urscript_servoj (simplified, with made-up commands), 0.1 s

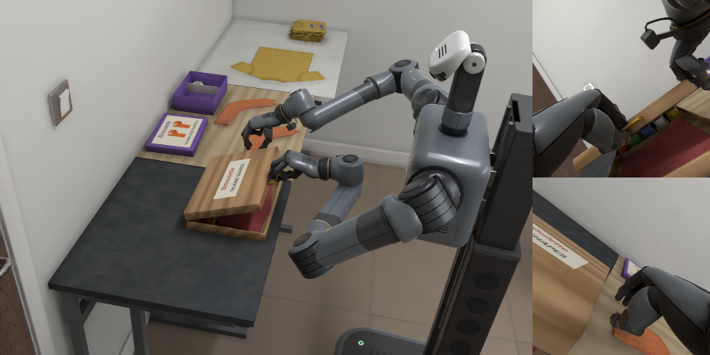R joints 37 81 -55 117 35 -44 65, 610 -279 89, 16 3 -99, 99 5 16, 24, tips 17 27 123, 25 67 125, 6 67 125, -13 40 67. L joints 50 18 -85 109 -31 -105 95, 488 -86 134, 69 6 -72, -72 -8 -69, 2, tips 17 -34 123, 24 -52 124, 6 -52 124, -13 -41 62. Torso joints 587. Base. Camera 181 1256 1102, 20 -79 -58, -96 -28 5
right: servoj([0.6425, 1.4150, -0.9574, 2.0407, 0.6145, -0.7716, 1.1335])
right: rq_move(191)
right: set_thumb([0.017, 0.027, 0.123])
right: set_index([0.025, 0.067, 0.125])
right: set_middle([0.006, 0.067, 0.125])
right: set_ring([-0.013, 0.040, 0.067])
left: servoj([0.8697, 0.3219, -1.4873, 1.9055, -0.5371, -1.8410, 1.6613])
left: rq_move(251)
left: set_thumb([0.017, -0.034, 0.123])
left: set_index([0.024, -0.052, 0.124])
left: set_middle([0.006, -0.052, 0.124])
left: set_ring([-0.013, -0.041, 0.062])
set_torso([0.587])
set_base([0.000, 0.000, 0.0000])

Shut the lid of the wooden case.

right: servoj([0.6402, 1.4151, -0.9572, 2.0415, 0.6112, -0.7708, 1.1355])
right: set_thumb([0.017, 0.026, 0.123])
right: set_middle([0.006, 0.066, 0.125])
left: servoj([0.7697, 0.2913, -1.5363, 1.8139, -0.7088, -1.8052, 1.6954])
left: rq_move(253)
left: set_index([0.024, -0.052, 0.123])
left: set_middle([0.006, -0.051, 0.124])
left: set_ring([-0.013, -0.040, 0.063])
